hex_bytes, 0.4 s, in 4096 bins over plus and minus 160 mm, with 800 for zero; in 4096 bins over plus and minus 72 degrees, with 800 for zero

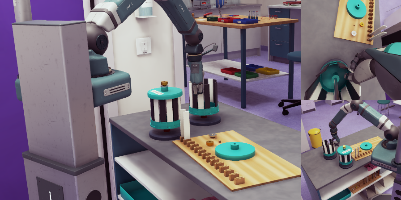R 188 469 1916, 16 80 58, -22 60 -77, 5, tips 15 37 124, 22 56 99, 5 59 104. Base. Camera 628, -2 25 97, 100 6 0

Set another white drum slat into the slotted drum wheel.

7D66E263A7FA7DF7D6F18800800800800800800800800800800800800
